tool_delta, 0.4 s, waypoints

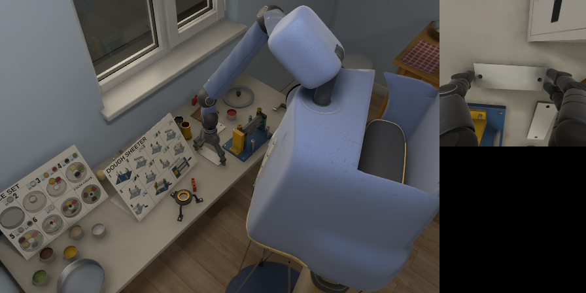R -46 1505 1212, -2 100 0, -78 -1 63, 143, tips 0 -89 175, 15 77 177, -15 77 177. Base. Camera 1523, 0 77 64, 100 0 0

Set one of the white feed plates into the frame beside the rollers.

R499499504501499501482t500514504i500490502m500489502 B500500501
